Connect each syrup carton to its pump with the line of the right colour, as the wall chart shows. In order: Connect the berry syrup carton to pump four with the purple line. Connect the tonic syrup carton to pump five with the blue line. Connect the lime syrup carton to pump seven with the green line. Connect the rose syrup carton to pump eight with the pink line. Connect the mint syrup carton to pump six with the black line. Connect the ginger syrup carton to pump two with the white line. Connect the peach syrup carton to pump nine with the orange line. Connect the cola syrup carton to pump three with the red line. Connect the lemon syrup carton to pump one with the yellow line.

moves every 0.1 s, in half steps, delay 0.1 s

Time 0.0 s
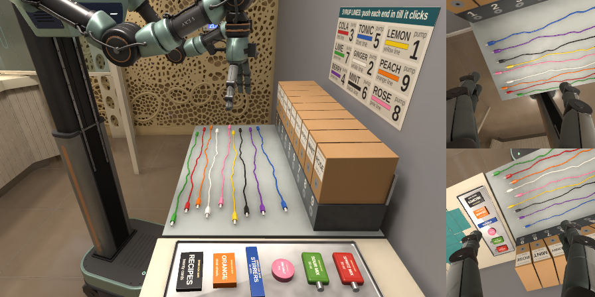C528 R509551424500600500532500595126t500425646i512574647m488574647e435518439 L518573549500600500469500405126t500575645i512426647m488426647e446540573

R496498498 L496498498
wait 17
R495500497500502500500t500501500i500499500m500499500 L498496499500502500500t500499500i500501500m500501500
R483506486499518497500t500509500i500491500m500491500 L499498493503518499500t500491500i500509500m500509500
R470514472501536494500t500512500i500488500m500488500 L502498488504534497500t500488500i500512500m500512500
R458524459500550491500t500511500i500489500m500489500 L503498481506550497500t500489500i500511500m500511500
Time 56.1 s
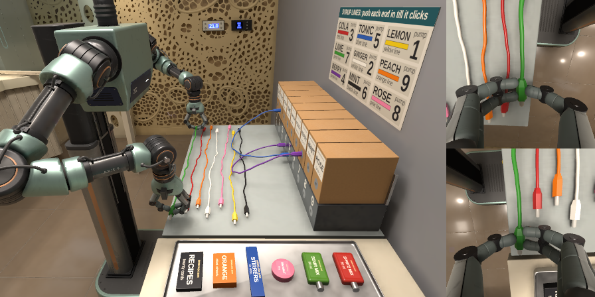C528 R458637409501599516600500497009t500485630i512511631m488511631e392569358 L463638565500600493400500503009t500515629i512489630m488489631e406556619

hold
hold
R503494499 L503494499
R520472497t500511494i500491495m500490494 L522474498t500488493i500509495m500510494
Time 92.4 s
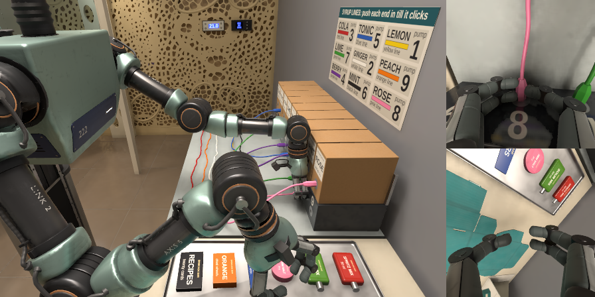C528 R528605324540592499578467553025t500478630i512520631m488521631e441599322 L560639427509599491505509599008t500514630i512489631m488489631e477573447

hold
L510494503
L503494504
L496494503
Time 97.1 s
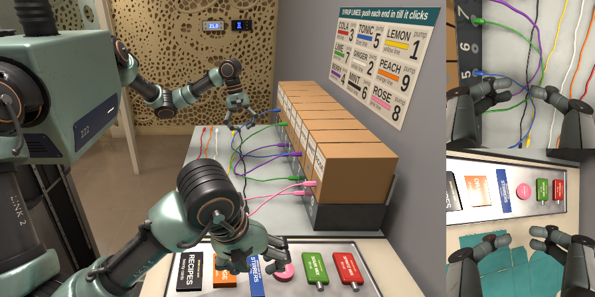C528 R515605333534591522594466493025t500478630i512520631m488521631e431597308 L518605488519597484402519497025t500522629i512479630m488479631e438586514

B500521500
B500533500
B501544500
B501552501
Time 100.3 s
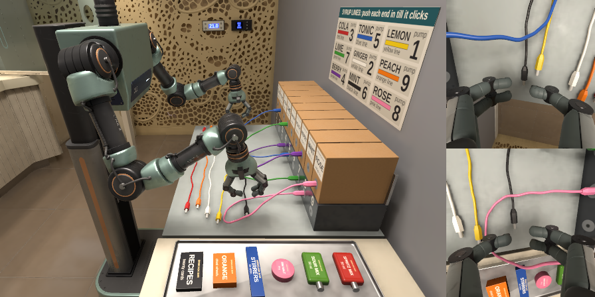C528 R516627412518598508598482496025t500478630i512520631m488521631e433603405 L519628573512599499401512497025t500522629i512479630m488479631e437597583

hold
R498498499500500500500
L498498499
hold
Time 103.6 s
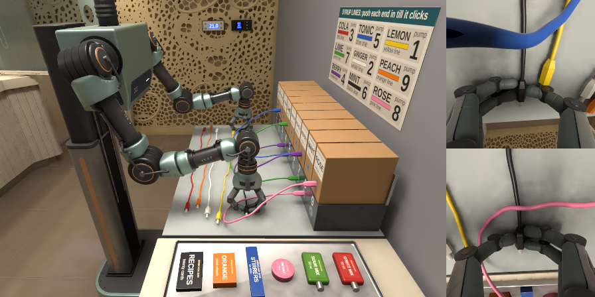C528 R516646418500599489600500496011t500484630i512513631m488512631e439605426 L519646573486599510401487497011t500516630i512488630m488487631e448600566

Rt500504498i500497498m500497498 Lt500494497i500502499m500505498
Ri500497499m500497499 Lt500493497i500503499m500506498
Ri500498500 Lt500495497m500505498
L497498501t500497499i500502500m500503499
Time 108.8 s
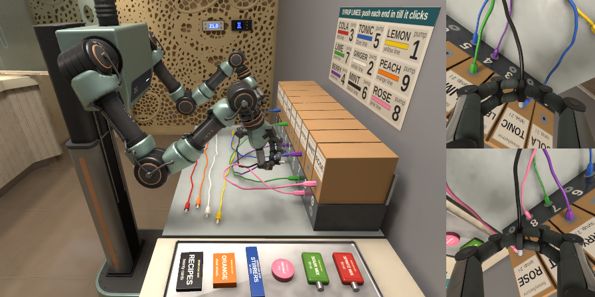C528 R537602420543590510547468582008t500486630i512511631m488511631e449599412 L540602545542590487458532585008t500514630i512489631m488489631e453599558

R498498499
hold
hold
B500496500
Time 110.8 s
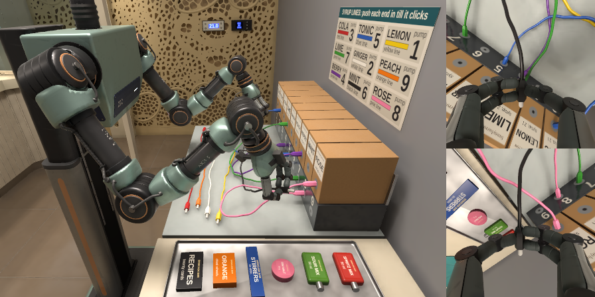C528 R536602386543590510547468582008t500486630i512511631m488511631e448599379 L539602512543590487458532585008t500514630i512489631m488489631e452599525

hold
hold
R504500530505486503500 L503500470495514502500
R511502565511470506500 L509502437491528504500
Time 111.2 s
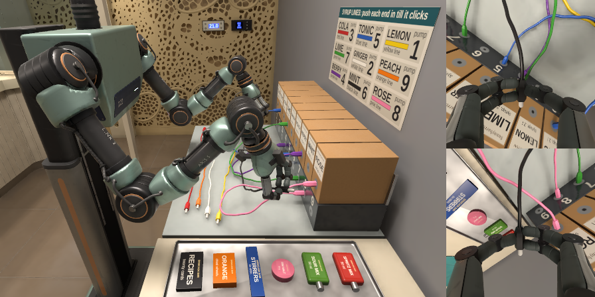C528 R536602389542590513544468584008t500486630i512511631m488511631e449598380 L539602510542590485461533586008t500514630i512489631m488489631e452599524

R519502596515458506500 L515504408486542504500
R523504610519452508500 L517504396484548505500
R524504620519446510500 L518506387481552506500
R524506615518448509500 L518510390483550507500
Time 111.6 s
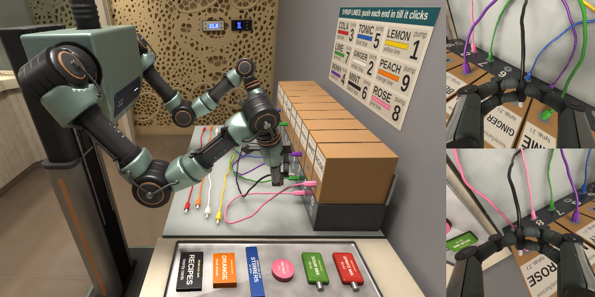C528 R540603408530590533521460589008t500486630i512511631m488511631e455596389 L542603491531589466485540590008t500514630i512489631m488489631e457597515

R526510596510458510500 L518530407491542509500
R526516573499468511500 L516554432498532508500
R525524545484482512500 L516582458509520509500i500517487m500517490
R524528522475492512500 L515600481518508509500
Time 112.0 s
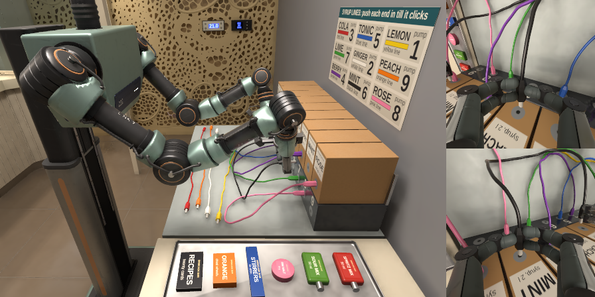C528 R546607427511590542498458591008t500486630i512511631m488511631e465588401 L546613473514588455508545589008t500514630i512489631m488489631e464591504

R520524506475498509500 L515602492526502507500
R513518500479500505500 L515592497530500503500
R507510499487500502500 L515570497531500501500
L513546498528498499500
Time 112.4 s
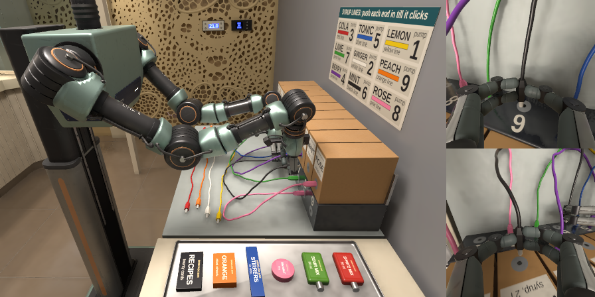C528 R550612429504596527498473596008t500486630i512511631m488511631e471580407 L550634471508596472508527596008t500514630i512489631m488489631e466588497

R498498499 L507520499517498498500
R498500499500502500500 L499504502
hold
L497498501500500500500
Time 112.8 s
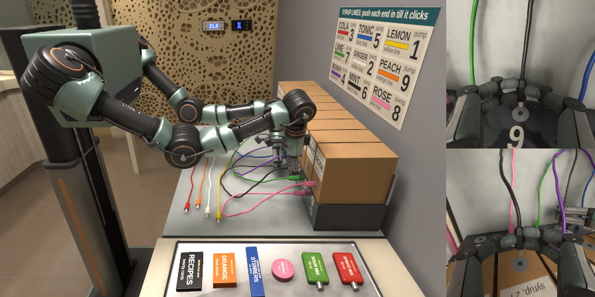C528 R550613429504596526499474597008t500486630i512511631m488511631e472579408 L551638472509598482508517598008t500514630i512489631m488489631e467586494

hold
hold
hold
R496496500
hold
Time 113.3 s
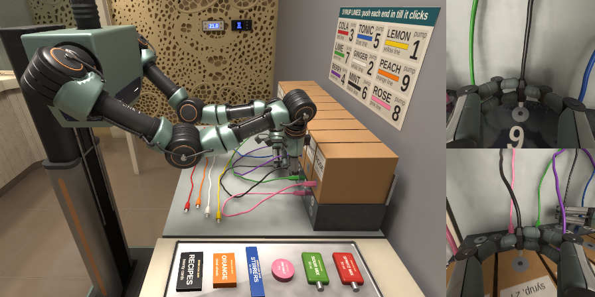C528 R550613429504596526499474597008t500486630i512511631m488511631e471579408 L551638471508598482508517598008t500514630i512489631m488489631e467586494

L496498500
hold
hold
hold
R512498499499500502500 L510498499500498504500
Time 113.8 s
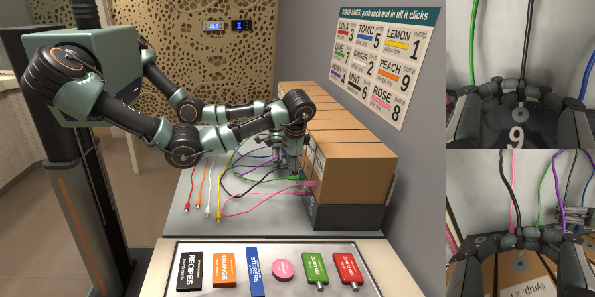C528 R550613429504596526499474597008t500486630i512511631m488511631e471579408 L551638471508598482508517598008t500514630i512489631m488489631e467586494

R522498501500500504500t500521484 L521498495501498507500
R523498499 L524496497
R519498499 L518498501501500503500
R514496499 L512496502
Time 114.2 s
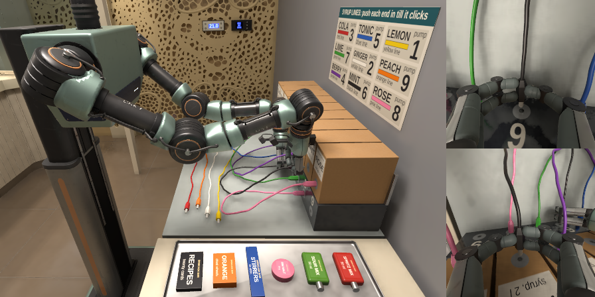C528 R554613429502597526500474597008t500486630i512511632m488511631e475575407 L555639471505598482506517598008t500514630i512489631m488489631e473580494

R512494499 L511494501
R509496500499502497500 L509496500500498496500
R507498499500502496500 L509498500498498495500
R504498500 L505498498498500495500
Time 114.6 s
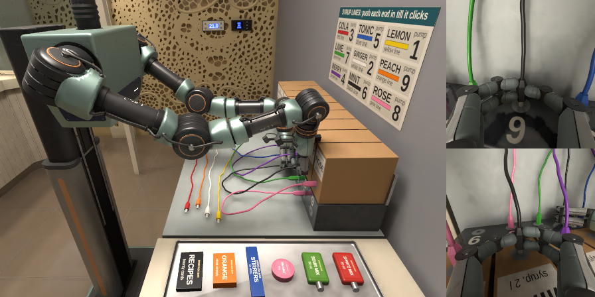C528 R557613428503597526500474597008t500486630i512511632m488511631e477571406 L558639471506598483506517598008t500514630i512489631m488489631e476577495

hold
hold
R509496500500500496500 L507496499500500496500
R514496499499502493500 L513494500i500518486m500516491
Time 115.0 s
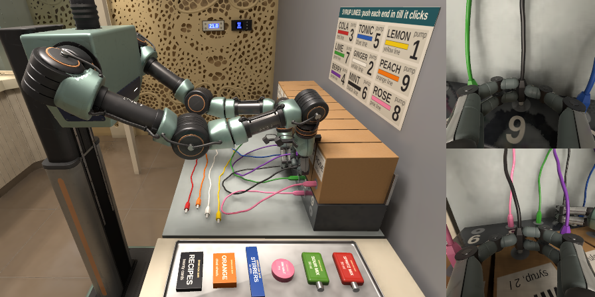C528 R558613428504596526500474597008t500486630i512511632m488511631e477571406 L558639471507598482506518598008t500514630i512489631m488489631e476577495

R516496500 L518494501500500496500
R519494499 L518494501
R523494499 L523494499
R526494498 L525494500
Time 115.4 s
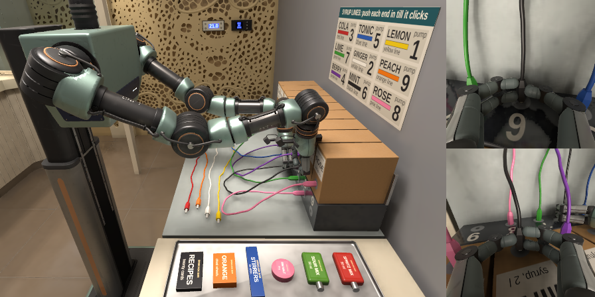C528 R559613428506596526500474597008t500486630i512511631m488511631e478570406 L560639471509598482506517598008t500514630i512489631m488489631e477575495

R523496499 L525494500t500480484i500516490m500517489
R521496500 L521496500
hold
R519496499
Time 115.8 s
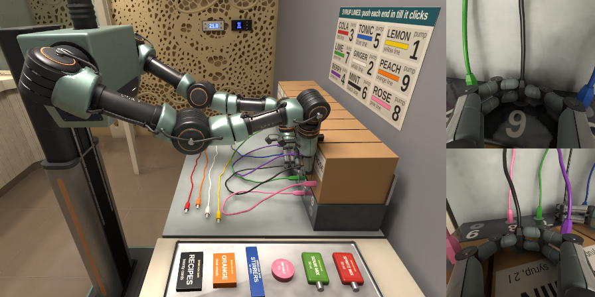C528 R561613428507596526500474597008t500486630i512511631m488511631e480568405 L561639471509598482506517598008t500514630i512489631m488489631e480571496

R510496499 L509496500
R500496500 L500496500
R494496499 L495496502
R491496500 L491496500
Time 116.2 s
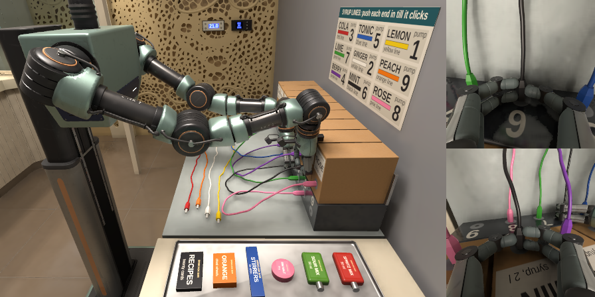C528 R561613428507596526500474597008t500486630i512511631m488511631e478571406 L561639471509598482506517598008t500514630i512489631m488489631e477575495

hold
L493496501
hold
hold
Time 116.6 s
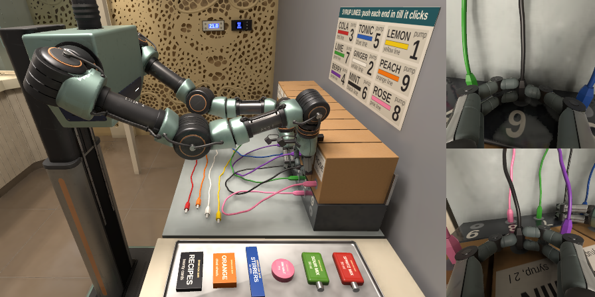C528 R561613428507596526500474597008t500486630i512511631m488511631e478572406 L561639471510598482506517598008t500514630i512489631m488489631e476577495

R496496500t500511493i500491495m500490495 L495496502t500489493i500509495m500509495
R498496499t500499500i500499500m500499500 L496496500t500500499i500501500m500501500
R500496500t500498500i500501500m500501500 Lt500502500i500499500m500499500
R500494500t500497500i500503500m500503500 L496496500t500503500i500497500m500497500
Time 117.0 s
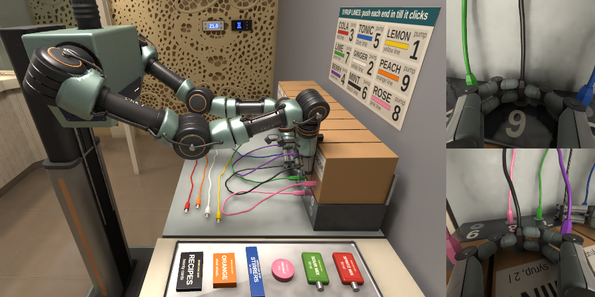C528 R560613428507596526500474597009t500485630i512511632m488511632e478571406 L561638471510598482506517598009t500515631i512489631m488489631e476576495

R498494499t500497500i500505500m500505500 L497494501t500504500i500495500m500496500
R496492498t500493500i500509500m500509500 L497490501498500499500t500507500i500492500m500492500
R488482496503500499500t500495499i500508499m500508499 L491478504494500499500i500493500m500493500
R476474494505500498500t500497499i500505499m500505499 L481464506488500501500t500503499m500495499
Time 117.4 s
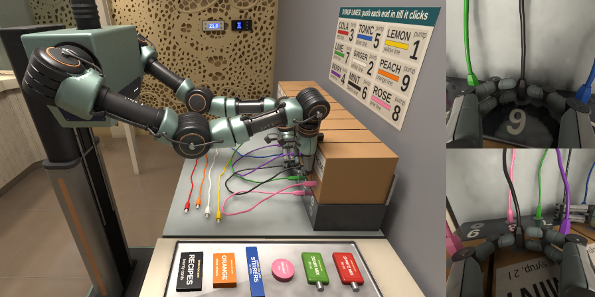C528 R560612428507596526500474597017t500481630i512515632m488516632e478571406 L561637471510598482506518598017t500519630i512485631m488485631e476577495

R455472491514504496500 L472444505484500500500t500500499
R436474488523508492500 L466428504479500500500
R420482475528520495500 L459416505478498502500
R412490462530534500500t500501500 L454408505478494502500
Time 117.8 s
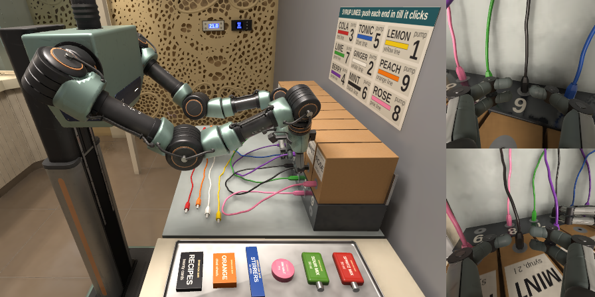C528 R550606426513592537503463593025t500478629i512520631m488520631e467585402 L555625472510595469506530595024t500522629i512480631m488480630e470584499

R403496443525546504500 L446416516480486503500
R401498431517554507500 L434436535483474507500
R399500421514560517500 L420458559482458508500
R403500418518560526500 L411480577479444509500
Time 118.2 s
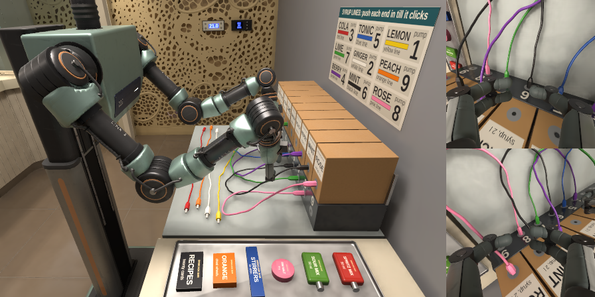C528 R533605416524586544530450581024t500479629i512520631m488520631e452598392 L545610475512590459496542591024t500522629i512480631m488480630e465590503

R404500417517562532500 L406494586479438514500
R403498418512560533500 L406496586479438523500
R406498422503560533500 L407496584487438529500
R407498423494560533500 L407496584502438530500
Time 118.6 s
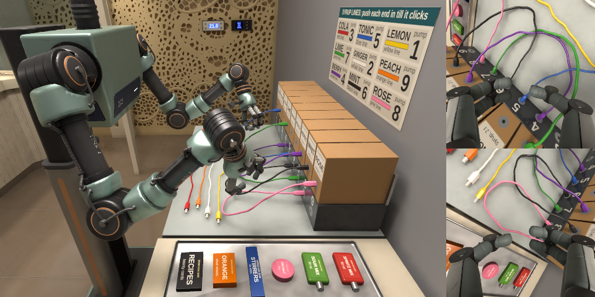C528 R510605396526588540575456549024t500479629i512520631m488520631e429598356 L523607494523586454449551570024t500522629i512480631m488480630e443602531

R413498426488558535500 L413496581509440530500
R420500430487554536500 L421496575506444526500
R426500435487550536500 L422496574505444528500
R435498444488544530500 L419496575510444533500
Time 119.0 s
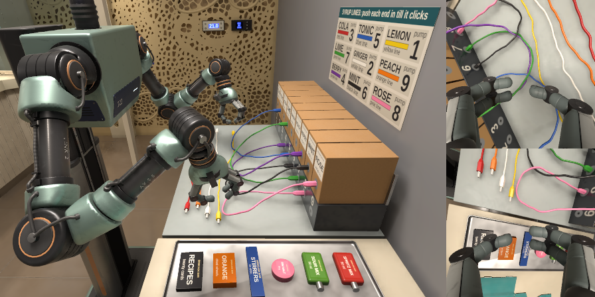C528 R492605380516596523597480515024t500479629i512520631m488520631e418582333 L505606511522592468416534542024t500522629i512480631m488480630e429594557

R447498455490536522500 L423494572513444534500
R469498474494522511500 L436494561512454529500
L449496548507464520500
R498498499 L467498532503476511500
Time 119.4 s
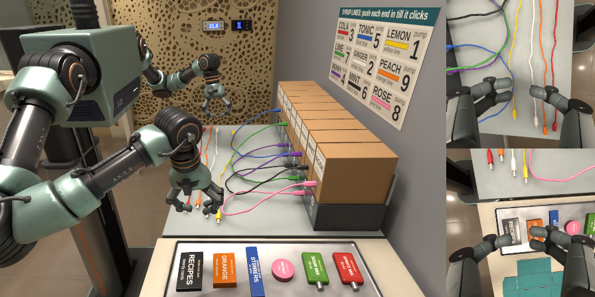C528 R483605373508599515600493494024t500479629i512520631m488520631e414567323 L492605524512598482402514513024t500522629i512480631m488480630e423579574

L482498517502488505500
L494498503499496502500
hold
hold
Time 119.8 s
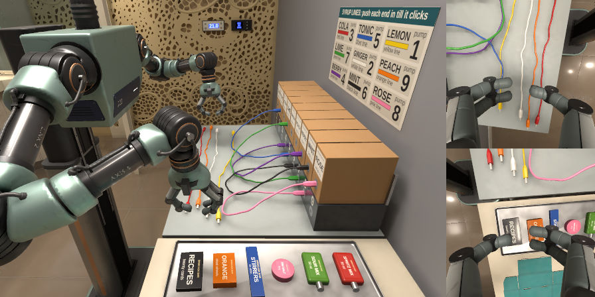C528 R483605373508599515600493494024t500479629i512520631m488520631e413566322 L487605529508598484400509501024t500522629i512480631m488480630e420565584

B500503500
B500513500
B500527500
B500542500
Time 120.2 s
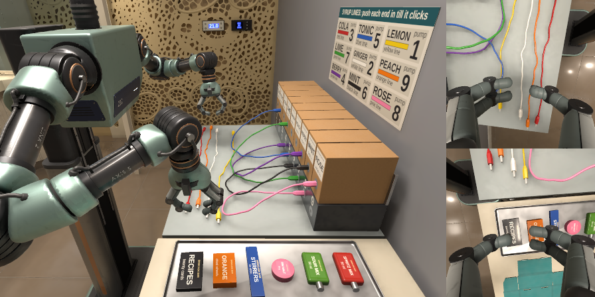C528 R483606375508598516600493494024t500479629i512520631m488520631e414566327 L487605530508598485400509501024t500522629i512480631m488480630e420565590

B500553500
B500559500
B499560500
B499555500
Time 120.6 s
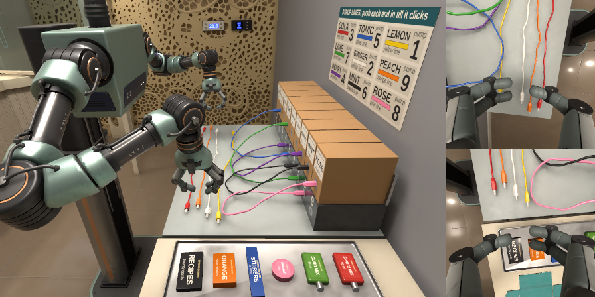C528 R484605396508599515600493494024t500479629i512520631m488520631e414567345 L488605552508598484400509501024t500522629i512480631m488480630e421564607

B500545500
R498502492502500501500 B500533500
B500520500
hold
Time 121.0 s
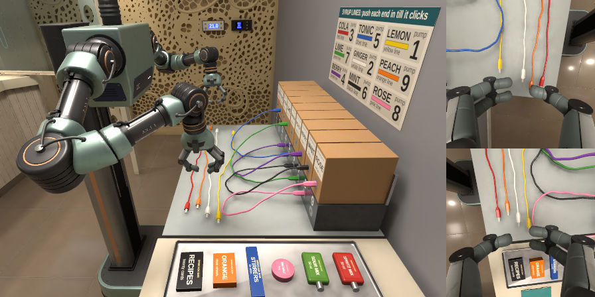C528 R484605417507599515600493494024t500479629i512520631m488520631e415566365 L488606572508598484400509501024t500522629i512480631m488480630e421565627

hold
hold
R496498498
hold
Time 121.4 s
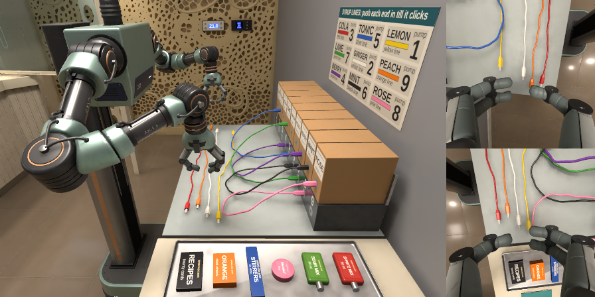C528 R484606417507599516600494494024t500479629i512520631m488520631e415567367 L488605572509598484400509502024t500522629i512480631m488480630e421564629

hold
hold
hold
hold
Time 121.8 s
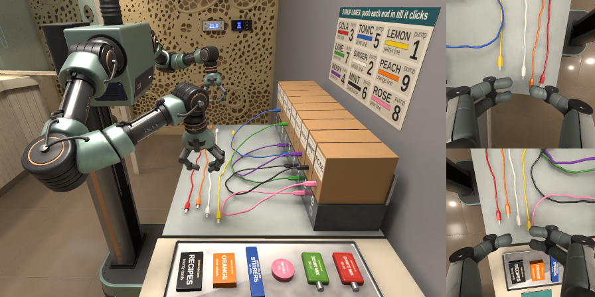C528 R484605418507599515600494494024t500479629i512520631m488520631e415567367 L488605573508598484400509501024t500522629i512480631m488480630e421564629

R495526502495496497500 L499524497503500499500
R493554505488492493500 L499554497505500498500
R491576509484490491500 L501576494507500499500
R491584509482488491500 L499584493511500501500
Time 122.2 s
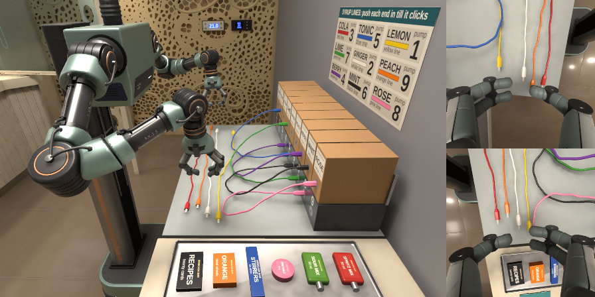C528 R484611418509599512600491497024t500479629i512520631m488520631e413575372 L489611573509599486400509502024t500522629i512480631m488480630e419574623

R489580508482490491500 L498580492511500501500
R489562503483492493500 L498562495509500500500
R492536502 L499536497
R497512501496498498500 L498512499
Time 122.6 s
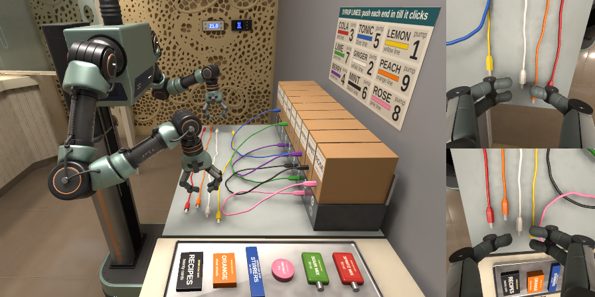C528 R482629419514599500599486507024t500479629i512520631m488520631e402597395 L489628571508599492400508502024t500522629i512480631m488480630e413596601

R498500499
hold
hold
hold
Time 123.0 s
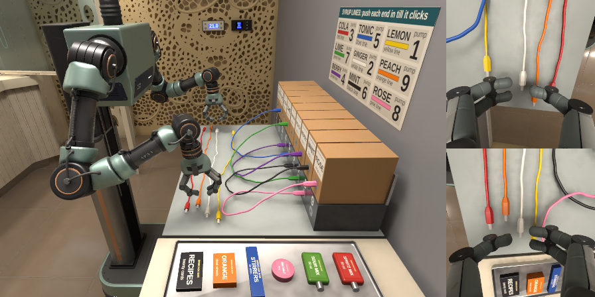C528 R482629419515599500599485507024t500479629i512520631m488520631e402597395 L489629571508599493400508502024t500522629i512480631m488480630e413596601

R505526498494500499500 L501526503503500504500
R510554494488498501500 L502556505506500510500
R509566496488498501500 L502568505518500509500
R507564495488498501500 L501564503529500509500
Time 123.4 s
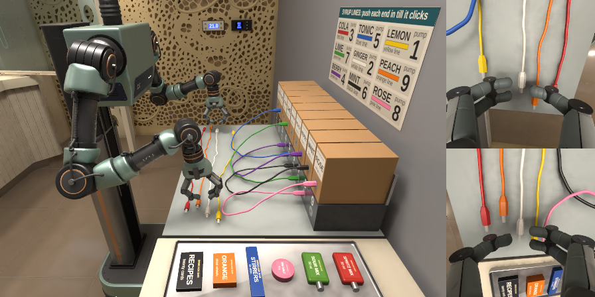C528 R483637418515599495599486509024t500479629i512520631m488520631e400603407 L489637572504600496400504502024t500522629i512480631m488480630e413603590

R504550493 L498548499525500504500
R503530495 L496530500515500501500
R501514498 L495516502
hold
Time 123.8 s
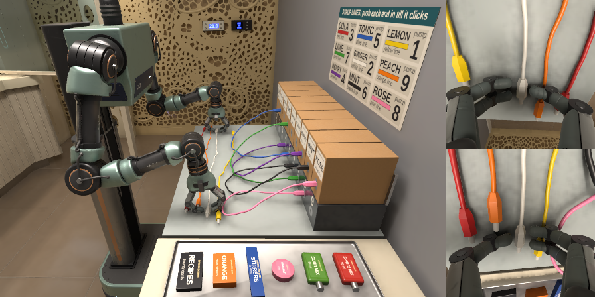C528 R485646417514599491599487510024t500479629i512520631m488520631e399605413 L489646573501599510400500503024t500522629i512480631m488480630e412607576

hold
Rt500504500i500496500m500496500 Lt500495500i500505500m500504500
Rt500505500i500495500m500495500 L500498500t500494500m500505500
Ri500495500m500495500 Li500505500
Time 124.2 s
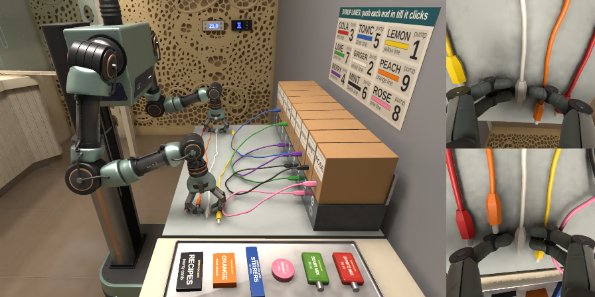C528 R485646417514599491599486510021t500481629i512519631m488519630e399605413 L489647573501599511400500503020t500519629i512482631m488482630e412608575

Rt500503500i500495500m500495500 Lt500496500i500505500m500505500
Rt500502500i500495500m500495500 Li500505500m500505500
R497498501t500503500i500495500m500495500 Lt500501500i500505500m500505500
Rt500498500i500500499m500495500 Lt500500499i500502499m500501499
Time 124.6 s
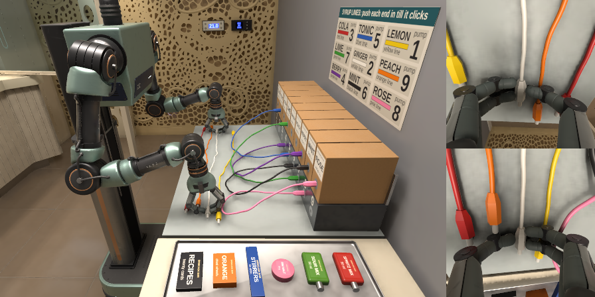C528 R485646417514599491599486510013t500484630i512514631m488514631e399605413 L489647573501599511400500503012t500516630i512486631m488486631e412608575

Rt500500499i500499499m500499499 Lt500496498i500504498m500503498
Rt500503498i500497498m500498498
Rm500499499
hold
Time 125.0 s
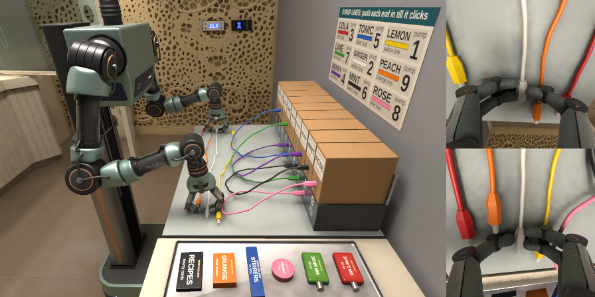C528 R485646417514599491599486510012t500483629i512513630m488511630e399605413 L489647573501599511400500503011t500516630i512488631m488487630e412608575

Ri500497499
Rm500498499
R500492500t500503499 L498492499
R500484500 L499484502498500499500
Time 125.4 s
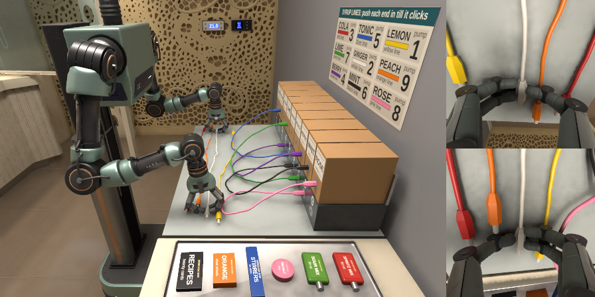C528 R485646417514599491599486510011t500484629i512513630m488512630e399605413 L489647573501599511400500503011t500516630i512488631m488487630e412608575

R498476499 L499476502496500495500
R497470501t500504499i500497499m500497499 L497470501494500494500t500496498i500503498m500503499
R497464501t500504498i500496498 L496466503490500490500i500504498m500504499
R497466501t500505498m500496498 L496466503486500488500t500495498
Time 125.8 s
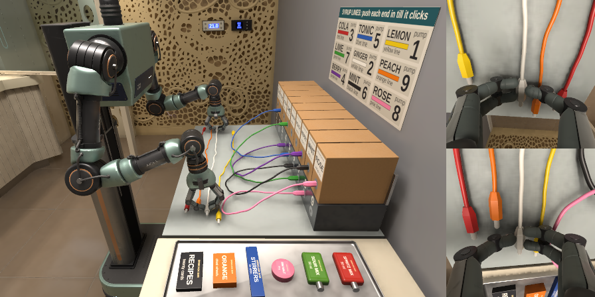C528 R485642417515599491599486510010t500485629i512512630m488512630e400604411 L489642573503600508400503503009t500515629i512489631m488488630e412606580

R500478500i500495498m500495498 L497480501489500492500t500495497i500505498m500505498
R500492500t500506497i500494497 L497492501t500494497
Rm500494497 Lt500493496i500506497m500506497
L498498499
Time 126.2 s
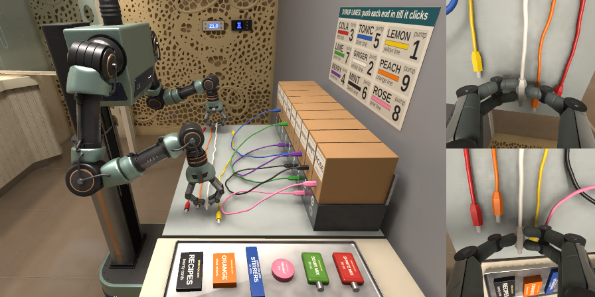C528 R485637417515599491599486510009t500485630i512512631m488511631e402604409 L489638573509600501400509502009t500515629i512489631m488488630e410602590

hold
hold
hold
hold
R504470497505506498500t500509495i500491496m500492496 L504470500497500496500t500490494i500508495m500508496
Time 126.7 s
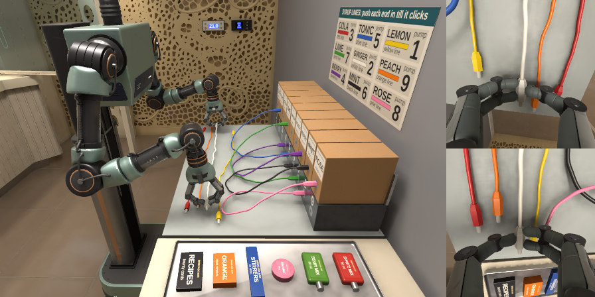C528 R485638417515599491599486510009t500485630i512512631m488511631e402604409 L489638573509600501400509502009t500515630i512489631m488488630e410602590

R512438499514510496500t500510494m500491495 L511438501493502492500i500509495m500509496
R522416501519506494500t500511494i500491495 L521416500490504490500t500489494
R532410504521502495500i500490495m500491495 L531410496489510487500t500489493i500510494m500510495
R549416510518488492500t500512493i500490494m500490495 L550418488491524484500t500488493
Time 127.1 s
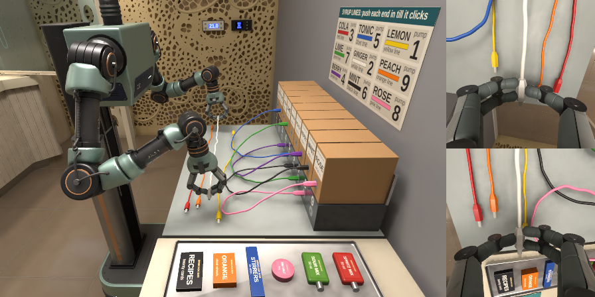C528 R488625418517598500598483504009t500485630i512511631m488511631e407598397 L493625573515599496401515504008t500514630i512489631m488488631e414597600

R566434517510472485500 L565436480495536479500
R584450525495456475500 L580450473508546472500
R590462530479448468500t500513492i500489493m500489494 L590462469521552466500t500487492i500511494m500511494
R590468530468446471500 L590468467532552470500
